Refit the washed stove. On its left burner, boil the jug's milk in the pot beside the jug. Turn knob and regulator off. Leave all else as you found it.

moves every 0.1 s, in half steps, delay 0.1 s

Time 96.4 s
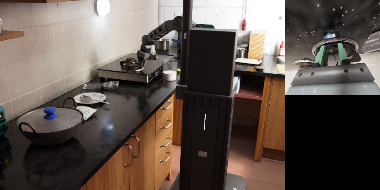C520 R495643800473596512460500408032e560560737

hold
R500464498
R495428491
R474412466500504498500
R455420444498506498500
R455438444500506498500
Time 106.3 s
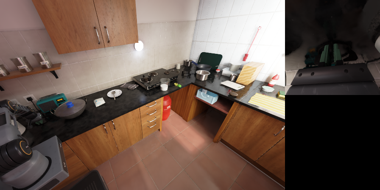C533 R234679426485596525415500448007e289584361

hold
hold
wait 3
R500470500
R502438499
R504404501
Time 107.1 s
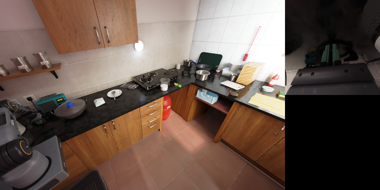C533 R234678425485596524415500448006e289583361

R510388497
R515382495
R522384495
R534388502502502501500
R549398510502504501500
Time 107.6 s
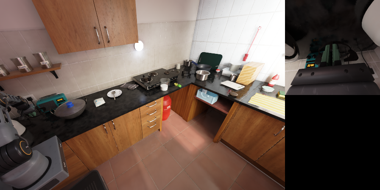C533 R237649425485596525415500448006e296565355

R573428521500506500500
R597456529500510500500
R606470520500522500500
R601470501502530499500
R573470486502530499500
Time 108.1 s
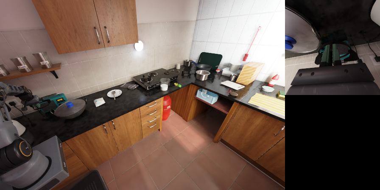C533 R258631429487596526410500457006e309552351

R543476483500524500500
R519486488
R507494496502504499500
R500498500
hold
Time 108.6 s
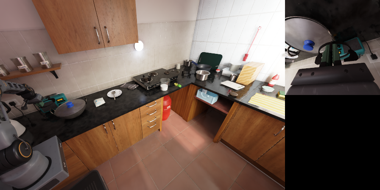C533 R270627426492596528404500473006e315545346

B501500498
B509500489
B525499473
R508500504 B539498456
B546498448
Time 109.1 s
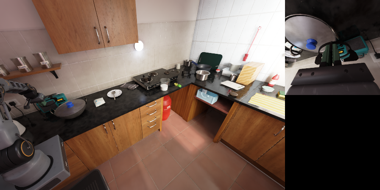C533 R277626431494596529403501477006e320546350

R504496499 B546498450
B536498460
B521499477
R494498497 B508500495
R491498496 B504500503
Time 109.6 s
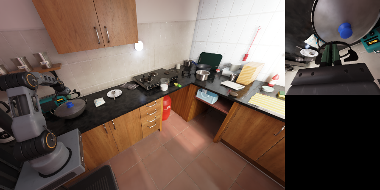C533 R317627451497596529400500493006e345545363

B507500503
R504498503 B513500501
B517500500
B521500499
B524500499
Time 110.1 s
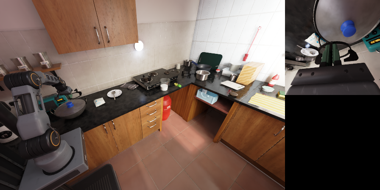C533 R319627453498596529400500492006e349546366

B528500500
B533500500
B537500500
B541499500
B544499500
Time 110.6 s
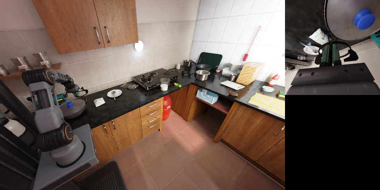C533 R333627462498596529400500492006e364546374

B547500501
B551500502
B554500501
B556500500
B558500500
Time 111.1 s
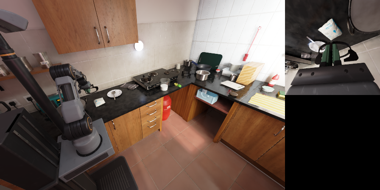C533 R357627475498596529400500492006e387546388

B562500500
B564500501
B566500501
B568500501
B570500500
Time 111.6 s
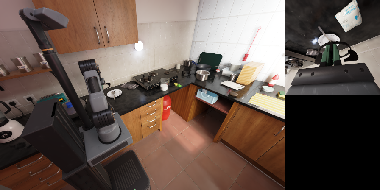C533 R386627493498596529400500492006e416546406

B571500500
B571500500
B574500501
B575500501
B574500500
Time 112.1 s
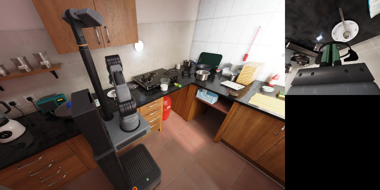C533 R419627513498596529400500492006e450546426

B574500500
B576500500
B575500501
B574500501
B574500501
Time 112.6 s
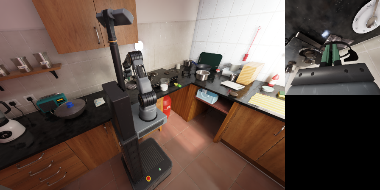C533 R455627535498596529400500492006e485546448

B572500500
B570500500
B569500500
B568500500
B565500500
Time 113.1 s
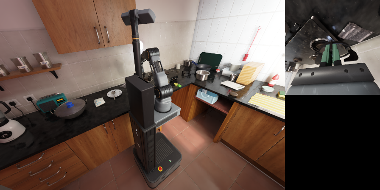C533 R488627555498596529400500491006e519546468

B564500501
B562500501
B558500500
B557500500
B553500500
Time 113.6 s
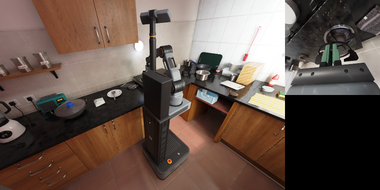C533 R515627572498596529400500491006e549546486

B550500500
B546500500
B543500501
B539500501
B536500500
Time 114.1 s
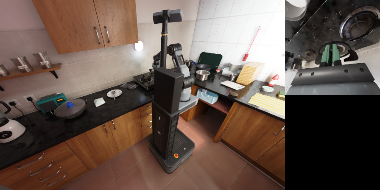C533 R541627588498596529400500491006e571546500

B533500500
B529500500
B525500500
B520500500
B516500500
